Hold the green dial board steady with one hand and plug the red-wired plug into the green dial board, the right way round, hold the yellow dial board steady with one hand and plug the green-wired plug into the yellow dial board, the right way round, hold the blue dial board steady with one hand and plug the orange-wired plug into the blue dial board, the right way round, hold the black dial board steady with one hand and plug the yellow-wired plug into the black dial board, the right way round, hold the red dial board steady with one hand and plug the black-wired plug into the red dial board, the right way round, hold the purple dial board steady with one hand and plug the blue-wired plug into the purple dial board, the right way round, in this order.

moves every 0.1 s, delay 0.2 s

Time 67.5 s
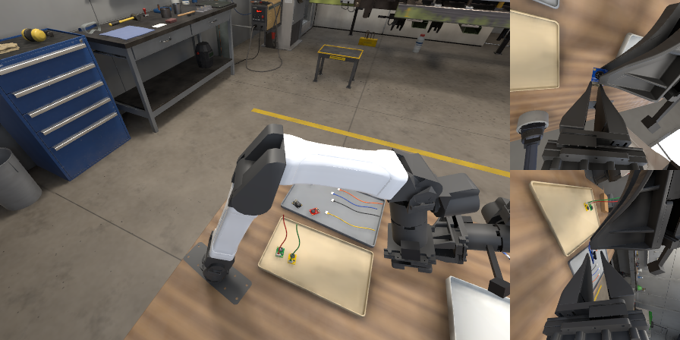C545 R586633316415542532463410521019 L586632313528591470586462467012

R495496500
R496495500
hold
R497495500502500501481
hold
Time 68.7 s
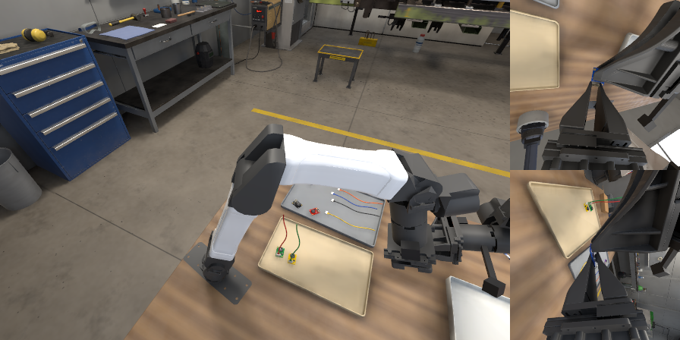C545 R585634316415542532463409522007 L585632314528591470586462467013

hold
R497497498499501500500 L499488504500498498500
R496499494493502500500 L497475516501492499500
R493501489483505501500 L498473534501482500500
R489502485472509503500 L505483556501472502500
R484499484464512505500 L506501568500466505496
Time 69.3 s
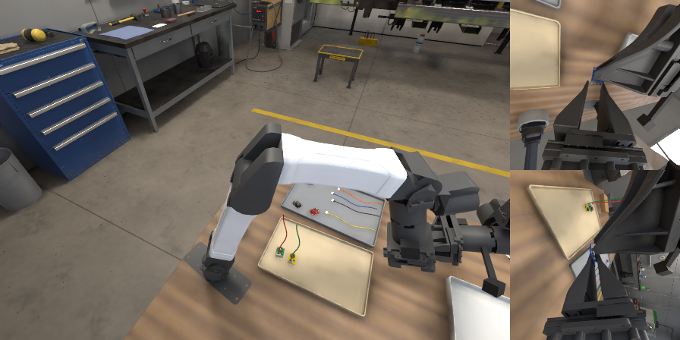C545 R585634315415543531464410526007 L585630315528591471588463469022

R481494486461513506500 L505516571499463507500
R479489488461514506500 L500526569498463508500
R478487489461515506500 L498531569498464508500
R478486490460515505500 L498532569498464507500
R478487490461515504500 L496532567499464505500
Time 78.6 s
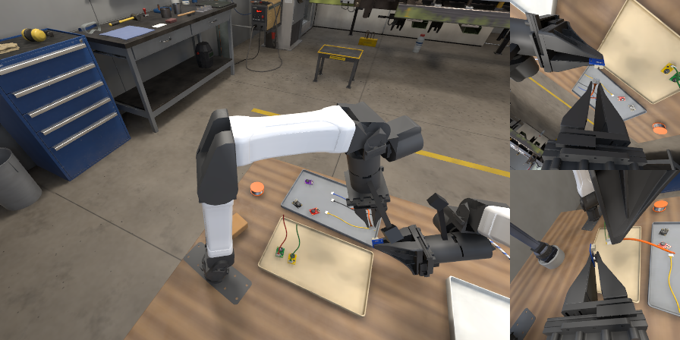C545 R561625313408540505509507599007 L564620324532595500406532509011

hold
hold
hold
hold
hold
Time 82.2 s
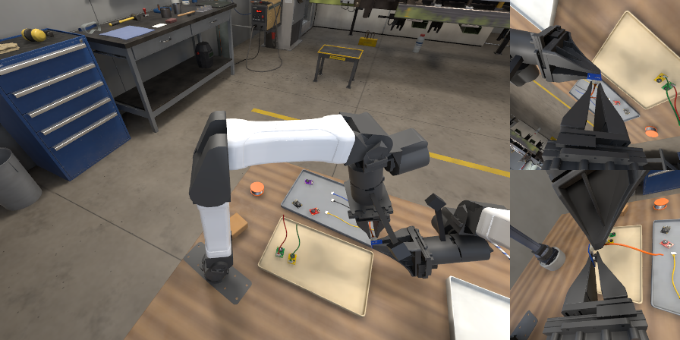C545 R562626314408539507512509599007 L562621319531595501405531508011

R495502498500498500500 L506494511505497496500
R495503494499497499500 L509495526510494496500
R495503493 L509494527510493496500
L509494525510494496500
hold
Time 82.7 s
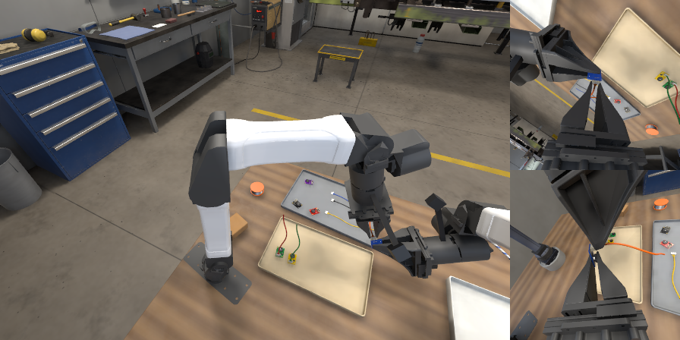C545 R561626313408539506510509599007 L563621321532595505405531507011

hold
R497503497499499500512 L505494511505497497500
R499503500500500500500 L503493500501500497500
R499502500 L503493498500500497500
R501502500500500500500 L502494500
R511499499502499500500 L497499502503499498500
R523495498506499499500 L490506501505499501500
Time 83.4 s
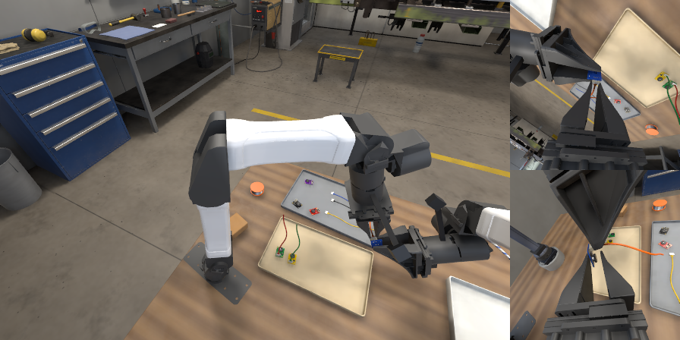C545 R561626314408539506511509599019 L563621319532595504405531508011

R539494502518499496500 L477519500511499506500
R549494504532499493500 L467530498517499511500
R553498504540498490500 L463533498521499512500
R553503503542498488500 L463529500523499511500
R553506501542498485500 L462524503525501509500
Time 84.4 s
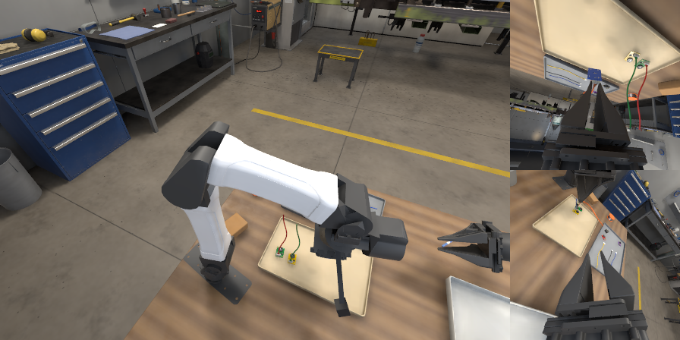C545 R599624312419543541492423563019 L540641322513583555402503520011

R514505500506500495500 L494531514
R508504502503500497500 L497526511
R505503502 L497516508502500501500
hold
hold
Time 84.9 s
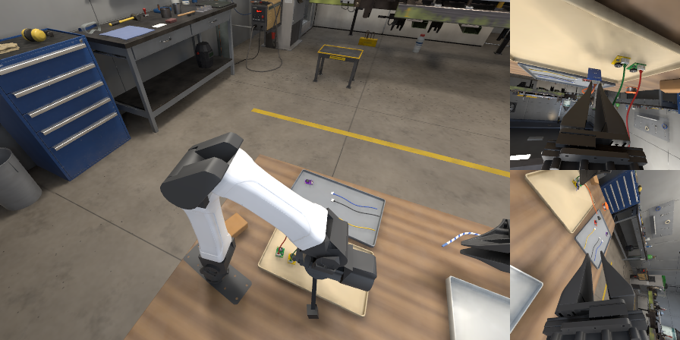C545 R610626311426544551477412542019 L534655329513571569403495524011

hold
hold
hold
hold
hold
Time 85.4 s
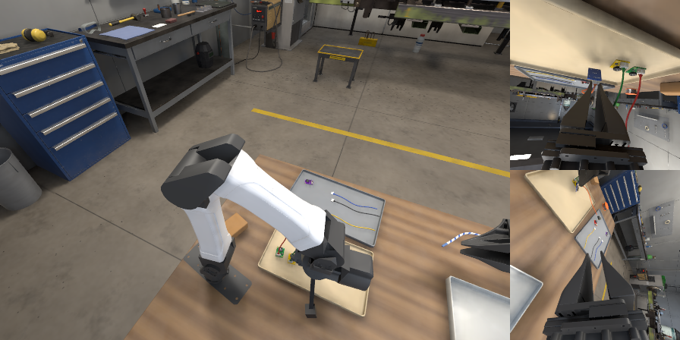C545 R610626311426544551477412542019 L533655329513571569403494524011

hold
hold
hold
L499506501501500500509
L499509499
L499509498501500500500
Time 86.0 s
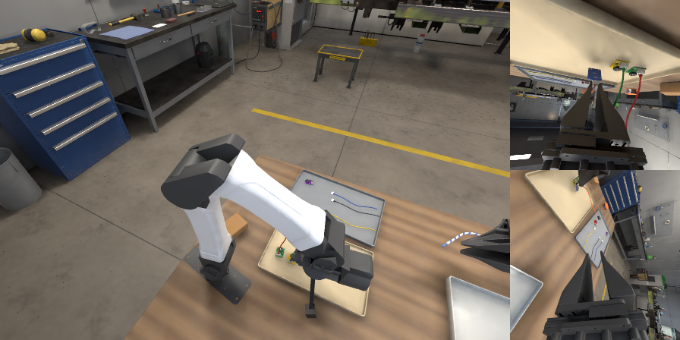C545 R610626311426544551477412542019 L533655329513571569403494524011

L499509496
L497509494501501501509
L494509492
L493510492500500502500
L493511491
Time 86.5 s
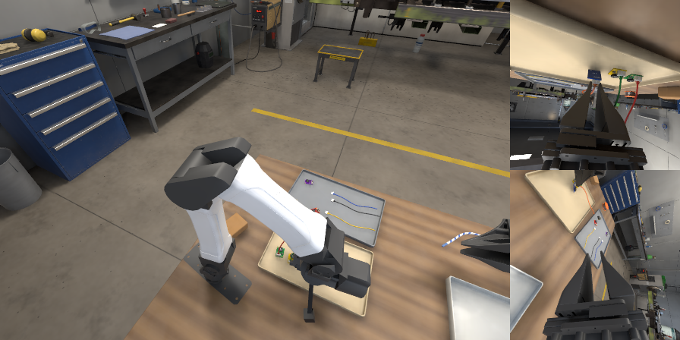C545 R610626311426544551477412542019 L533658327513571569403494525011

L495512492499499501500
L497512493
L497509495499500501500
L497507496499500501510
L497507497499500501507
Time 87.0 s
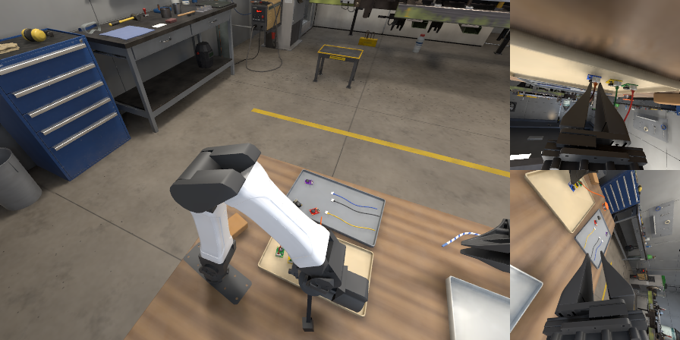C545 R610626311426544551477412542019 L532661324514571569403495524011

hold
hold
hold
hold
hold
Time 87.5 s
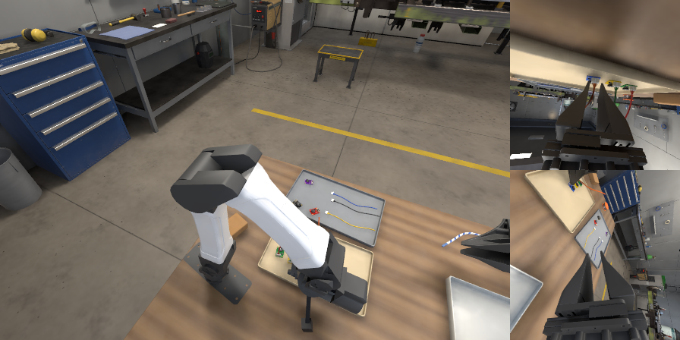C545 R610626311426544551477412542019 L532662324514570570403494525018

hold
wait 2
L499487492498500500500
L500468488498500499500
L503448488495499497500
L503436492492499495505
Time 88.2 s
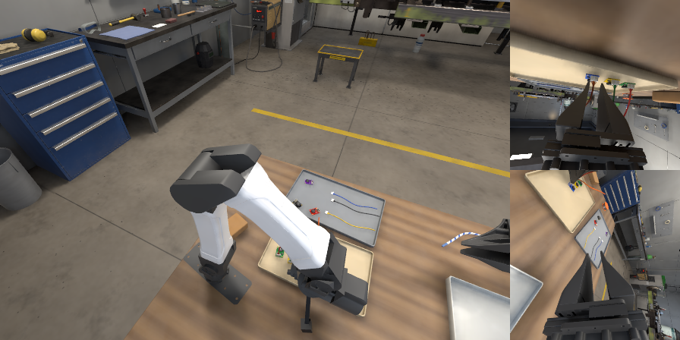C545 R610626311426544551477412542019 L531657322513571570403493525018

L502430501487499494500
L501432512485499493500
L505445528488496491500
L508464540493492491500
L507489554498485495500
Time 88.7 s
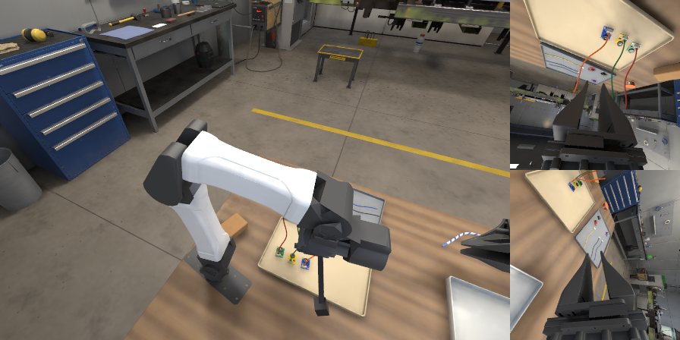C545 R610626311426544551477412542019 L534628325519581556403508522023

L508507562501478497500
L503519565499471497500
L495529562495468499500
L485535553488469502500
L480539543482472504500
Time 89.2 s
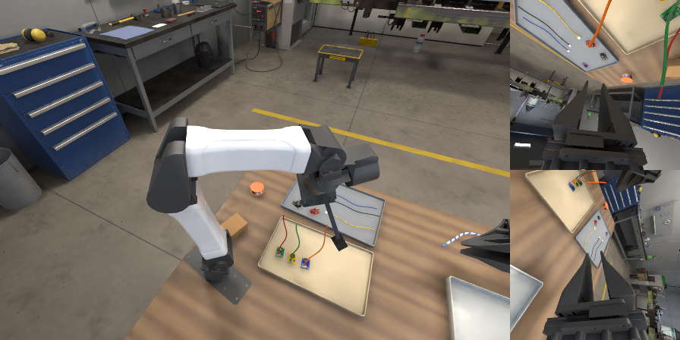C545 R610626311426544551477412542019 L537629351504581559402514487023

L484543536474477502500
L495544533470482496500
L506539532472485489500
L512534531477486486500
L510531523484490488500
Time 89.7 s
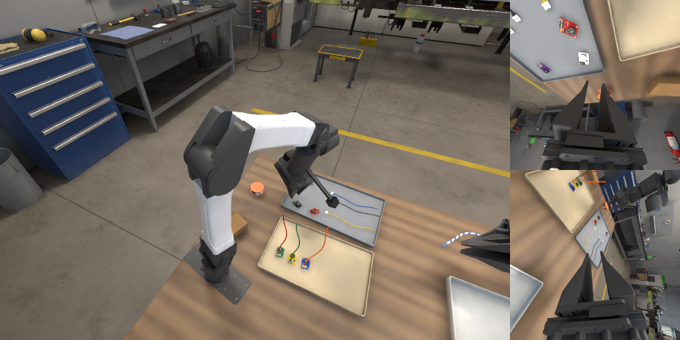C545 R610626311426544551477412542019 L530650371484598516417496444023

L507529513490494493500
L503520506
hold
L500507499498500499500
hold
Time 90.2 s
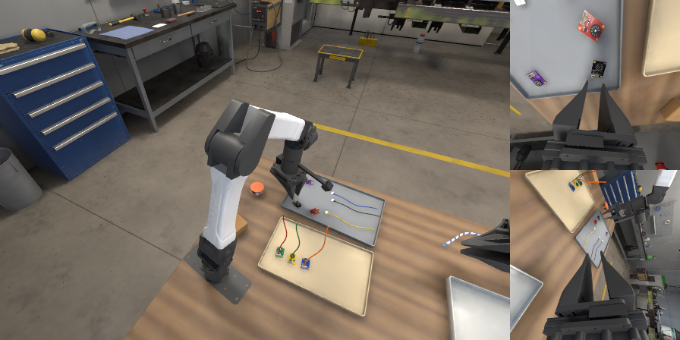C545 R610626311426544551477412542019 L533660377494600500423495436023

hold
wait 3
L500510498
L502514497
L502515497499500501500
L501513497
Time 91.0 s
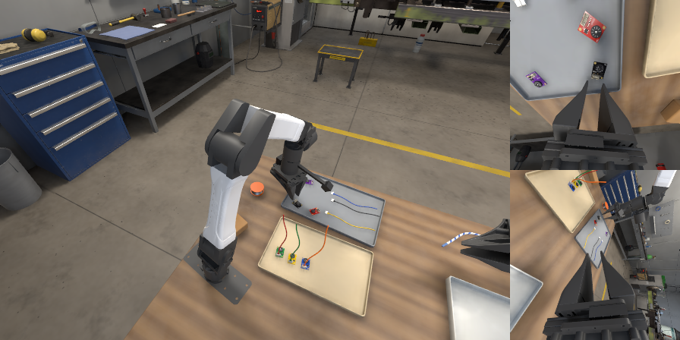C545 R610626311426544551477412542019 L533661377495600499423495436023

L501511497
L501510497
L502508498
L502507499
L501507499
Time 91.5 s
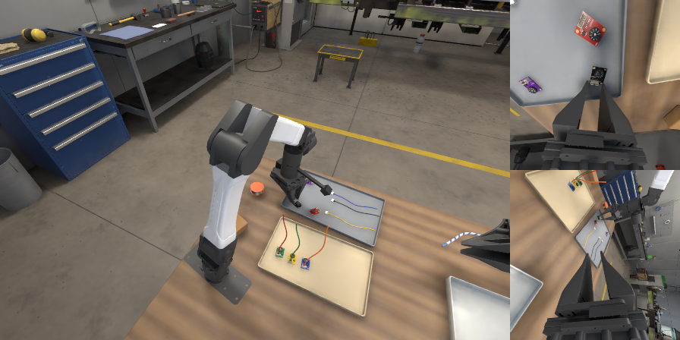C545 R610626311426544551477412542019 L533664377494600499423495436023

L501506499499500501486
hold
hold
L502506500500500500494
hold
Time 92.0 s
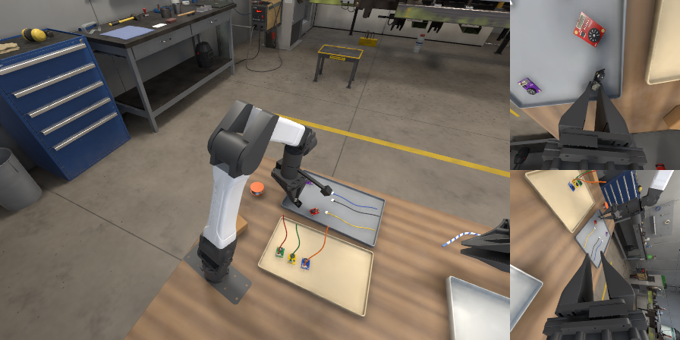C545 R610626311426544551477412542019 L533664376494600499423494436014

hold
hold
hold
hold
hold
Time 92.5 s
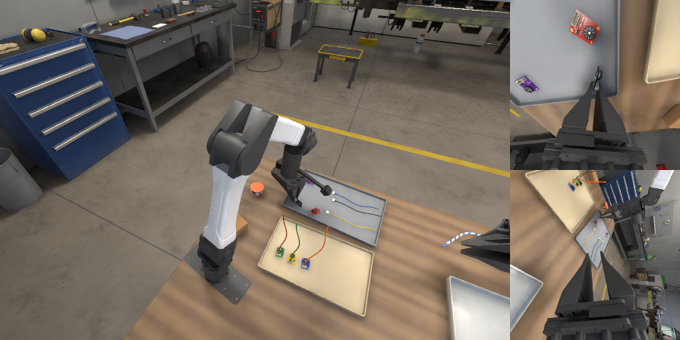C545 R610626311426544551477412542019 L533664376494600499423495437008

R500500500500500500500 L500500500500500500500
L500500500500500500504
hold
hold
L501500500500500500497
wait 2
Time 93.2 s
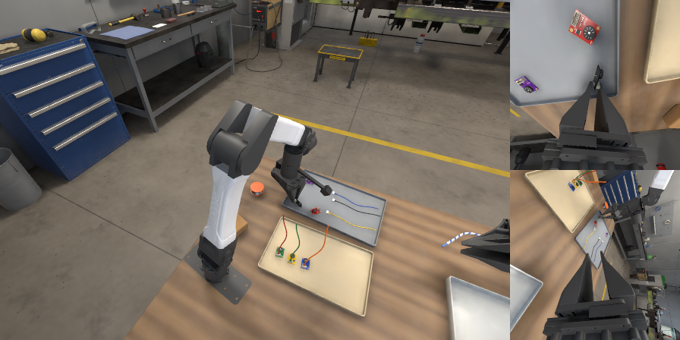C545 R610626311426544551477412542019 L533664376494600498423494437009

L500500501
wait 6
L500500499498500503500
L500501499495500507500
L501501500493500510500
L502500499492500511500
L501499499491500512500
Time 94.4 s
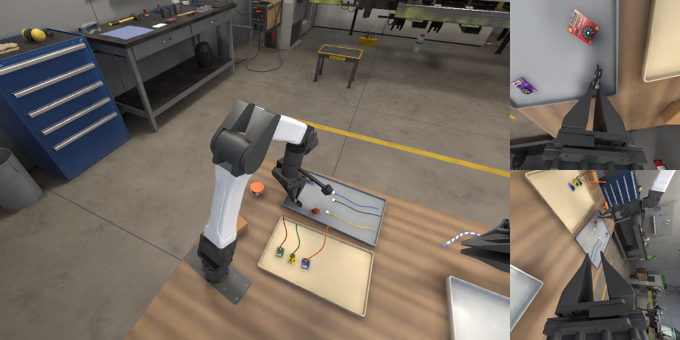C545 R610626311426544551477412542019 L533663376489599494423488437009

L500499499490501513500
L500500499491501512500
L500501499494500509500
L500502500497500505500
hold
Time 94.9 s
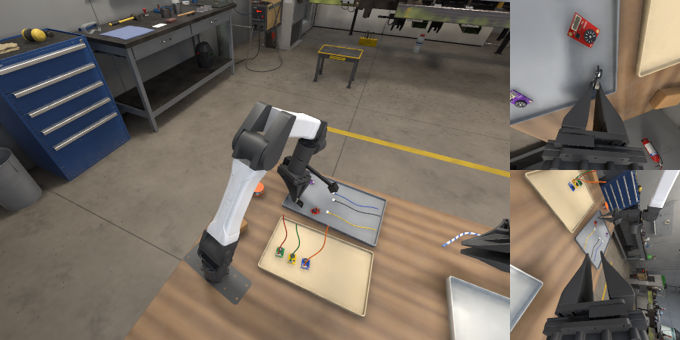C545 R610626311426544551477412542019 L533663375471593480427465441009

L500502500
hold
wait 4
L501502500500500502503
L503502500500500501508
L506502502501500499500
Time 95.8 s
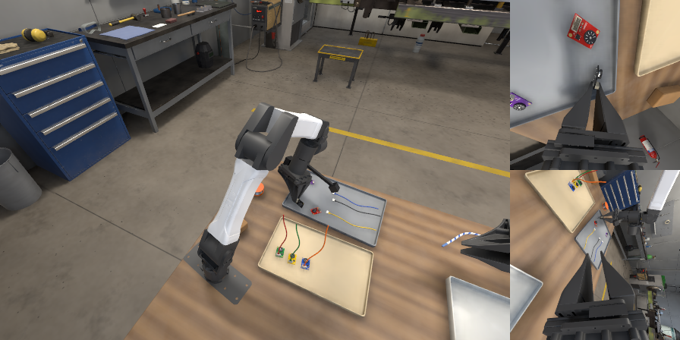C545 R610626311426544551477412542019 L534663375470593479428463441012

L508502505502500497505
L509498506504500495500
L508493506506500493503
L507492507508500490500
L506492505509500488500
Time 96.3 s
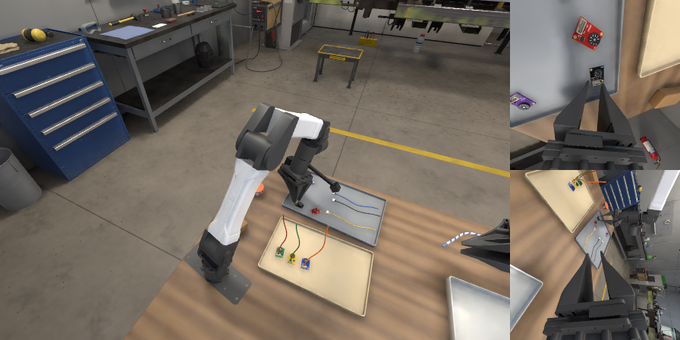C545 R610626311426544551477412542019 L535662377473595482427468440025

L505492503510500487500
L503491502510500487500
L502492501508500489500
L501493500506500491500
hold
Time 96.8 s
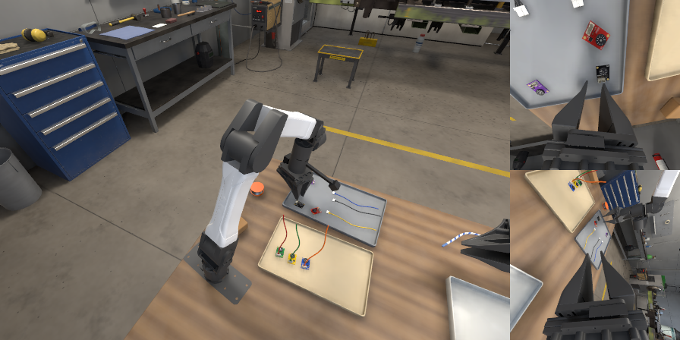C545 R610626311426544551477412542019 L537660378491599496423490437025

hold
L501497500501500498500
hold
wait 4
L498497499501490498500
L495497498502481499500
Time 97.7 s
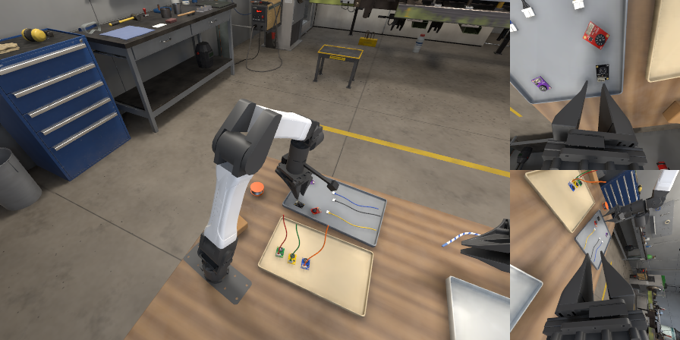C545 R610626311426544551477412542019 L537660378494600498423494437025

L494499497502478499500
L495502498502480499500
R500500500 L496508498501487500500
L497513498500494500500
L499511499
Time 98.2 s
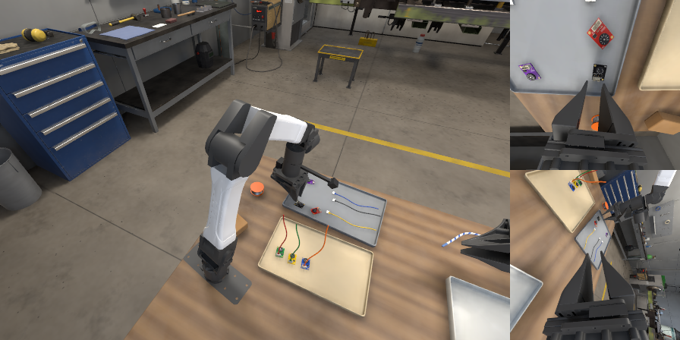C545 R610625311426544550477412542019 L534661376493600498443494418025

L500508500500499500500
L501506500
L500506500
L500507500
L500507499
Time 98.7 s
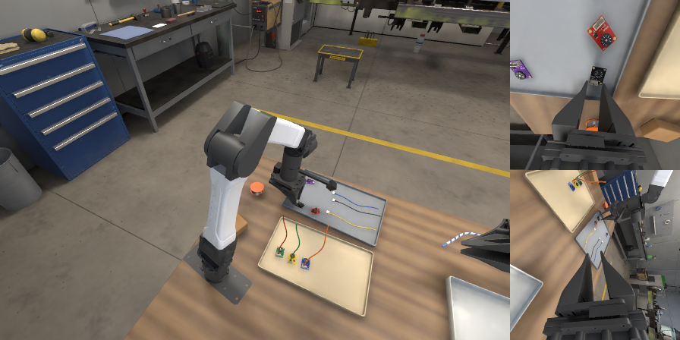C545 R610626311426544551477412542019 L534664375493600498445494417025

hold
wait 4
L499506499499499500485
hold
L500505499
L499505499499499501497
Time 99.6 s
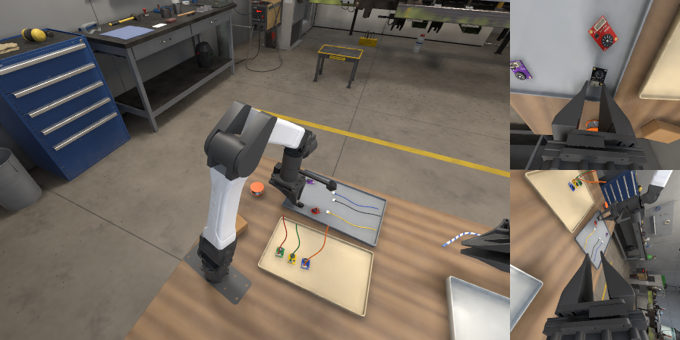C545 R610625311426544551477412542019 L534664376494600498445495417013

hold
L499505500499499500496
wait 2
L503484499500501499500
R499501500500499500500 L506464496501505498500
R497502500500498500500 L512454490501519495500
R496504501499497499500 L518457481501535492500
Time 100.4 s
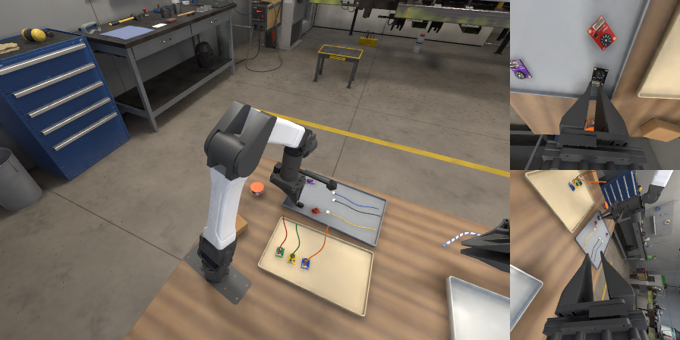C545 R609626311425544550477412542019 L534660375493600497443493418012

R494504501499496499500 L521469474501546491500
R493504502500496499500 L520481473501550491500
R493503501500496499500 L518488473501551492500
R493503501500496499500 L516490475501551492500
R493504501500496499500 L515492477502551492500
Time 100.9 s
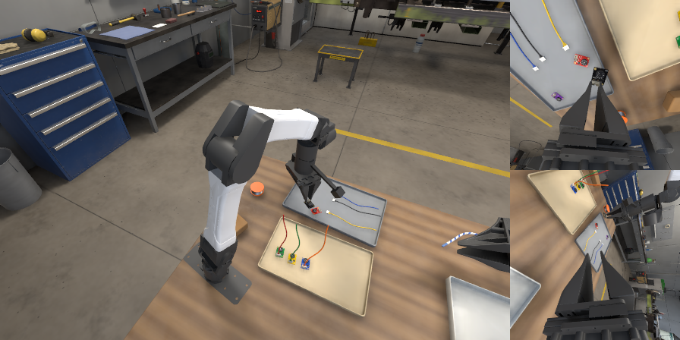C545 R607626312424544547474412540019 L542649363503600498403502477012

R493504501500496499500 L515494479502552492500
R493505500500495499500 L516495481503552491500
R493506500500495499500 L518495483503551490500
R493506500499496499500 L520496485504551490500
R493505500499496499500 L522496486505552490500
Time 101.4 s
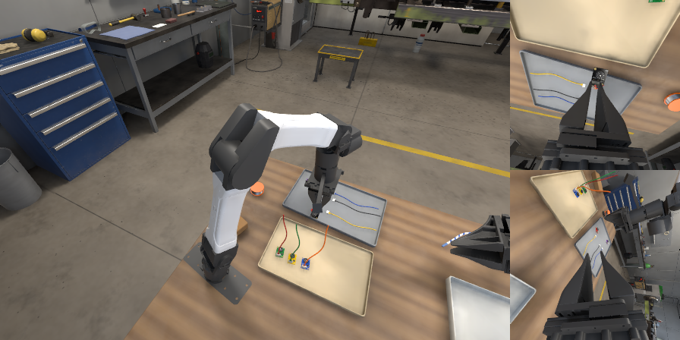C545 R604627312422544544471412537019 L546646353511599495416512553012

R493505500500496499500 L524496487505551490500
R494505500500496499500 L525496487505551489500
R494505500500496499500 L527496487506551488500
R493505500500495499500 L528495486506551488500
R493504500500495499500 L532494483507551488500
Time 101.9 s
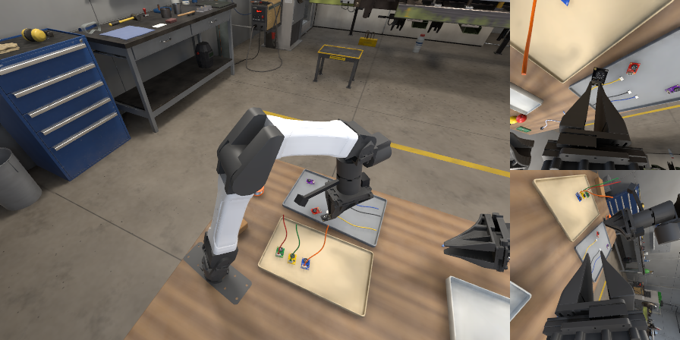C545 R601628312420544541468411534019 L555644346520597489498512599012

R493504500499496499500 L534494480507551487500
R494504500499496499500 L534493477507550486500
R493504500500496499500 L534492474507550486500
R493504499500496499500 L535491471507550485500
R493505499500495499500 L535489467508550484500
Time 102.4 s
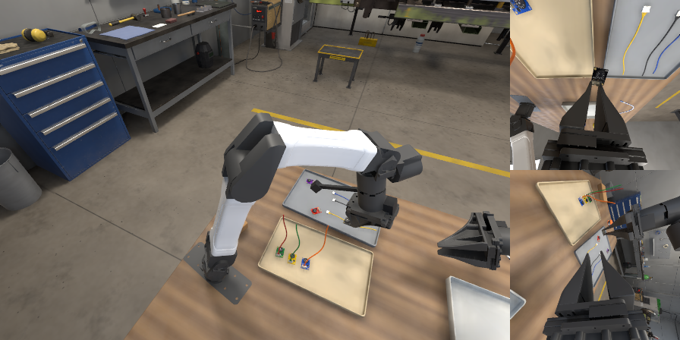C545 R598628312418545536465411531019 L568641336526595480575494566012

R493505498500495499500 L535489463508550483500
R493504499500496499500 L535488459508548483500
R491503500501497499500 L530487460506543484500
R488502501 L524487465505536485500
R485503502501498499500 L517490475503525489500
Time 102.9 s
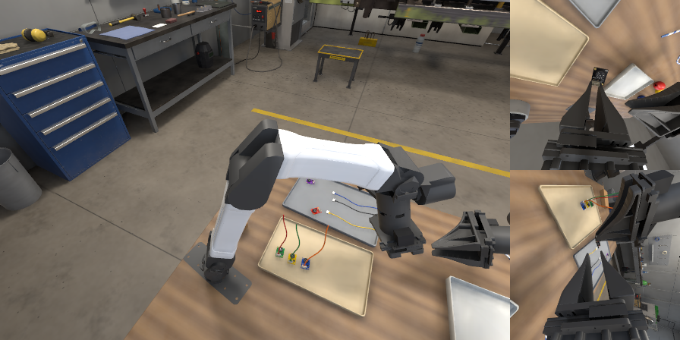C545 R595629312417545533463411527019 L581635319529591470594467490012

R484501504502499499500 L512493484502514493500
R488498503
R493496501503500500500
L506497496
hold
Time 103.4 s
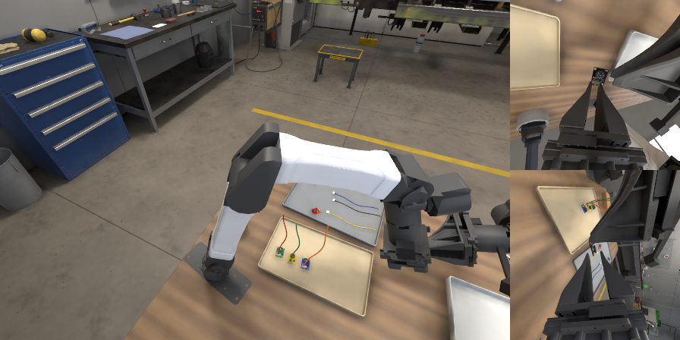C545 R590631314417546532462412526019 L584633313529590466586460468012

hold
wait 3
R496502501501499501500
R493506502
R490505503502499501500
R489502503502499501500
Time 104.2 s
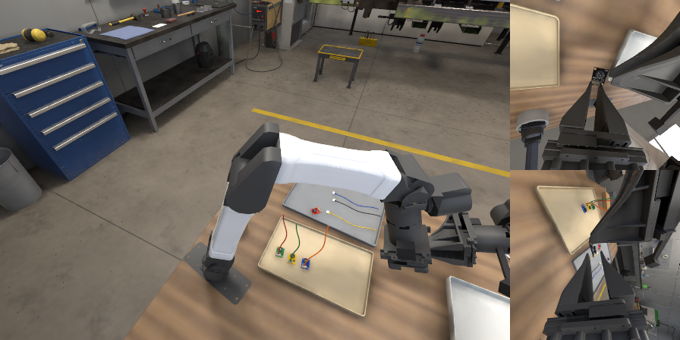C545 R589632314417545532462411525019 L584633313529590466586460468012

R489500502
R490499502502500500500
R492498502
R493497502
hold
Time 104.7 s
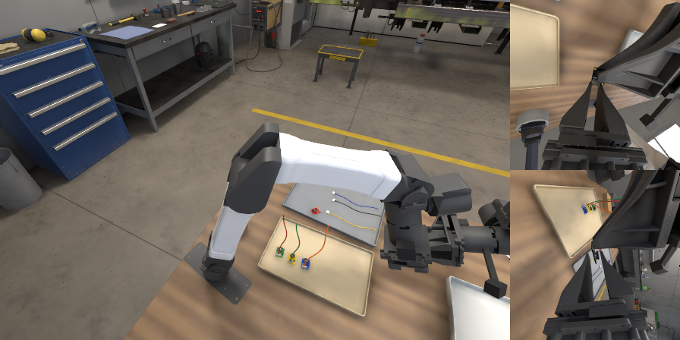C545 R585634315416545532462411525019 L584633313529590466586460468012

hold
hold
R497495499502500501481
hold
hold
hold
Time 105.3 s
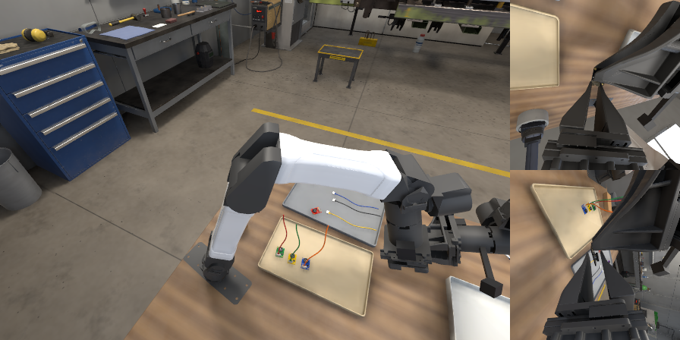C545 R585635316416545532462411525012 L584633313529590466586460468012

hold
hold
L506498497499501498510
hold
hold
hold
